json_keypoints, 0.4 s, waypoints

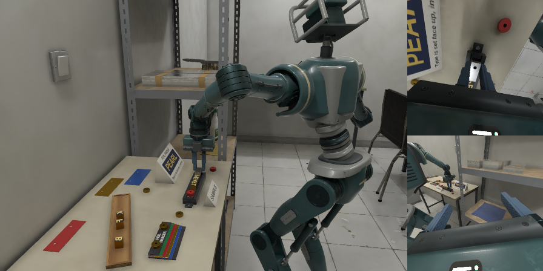R 331 -311 286, 30 95 -7, 93 -28 26, 110. L 254 441 52, 0 0 -100, -78 -62 0, 21. Base. Camera -564 1155 534, 71 -64 -31, -67 -74 -1
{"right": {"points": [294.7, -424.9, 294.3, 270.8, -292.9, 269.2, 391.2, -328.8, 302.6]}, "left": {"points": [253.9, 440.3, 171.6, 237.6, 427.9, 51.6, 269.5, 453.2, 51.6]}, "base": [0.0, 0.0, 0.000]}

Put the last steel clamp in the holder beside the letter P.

{"right": {"points": [294.6, -425.0, 294.3, 270.7, -293.0, 269.2, 391.1, -328.9, 302.6]}, "left": {"points": [253.4, 441.5, 164.2, 241.4, 432.6, 44.2, 264.7, 451.1, 44.2]}}
